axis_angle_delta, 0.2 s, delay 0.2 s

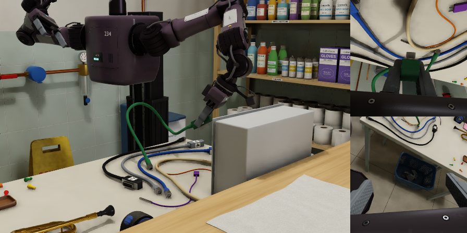R 299 -89 368, 8 76 -65, 88 25 40, 110. L 239 555 129, 29 -47 -83, 92 37 11, 19. Camera 1239 1286 428, -75 -62 -22, -64 77 0

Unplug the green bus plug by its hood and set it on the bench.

right position: 0.0 0.0 0.0; rotation: 0.27 -0.44 -0.86 0.1
left position: -2.5 -1.9 -7.1; rotation: -0.70 -0.43 0.56 14.2; gripper: 0.0
